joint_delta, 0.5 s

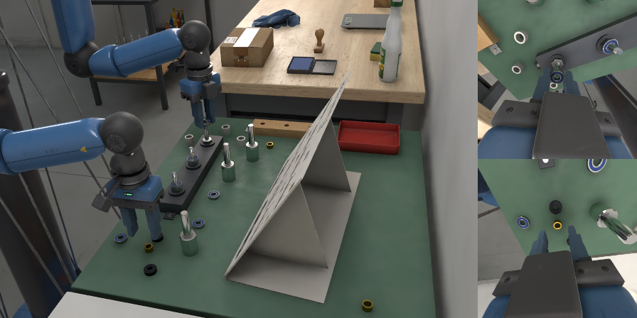R joints -9 -13 113 0 -100 -80, 350 -172 57, 0 0 -100, 100 -1 0, 40. L joints 0 -11 119 0 -108 -34, 363 214 102, 0 0 -100, -57 -82 0, 27. Torso joints 762. Base. Camera 743 -810 669, -23 81 -54, 97 24 -7

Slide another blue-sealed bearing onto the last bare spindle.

L500497482500521500473 B500500500
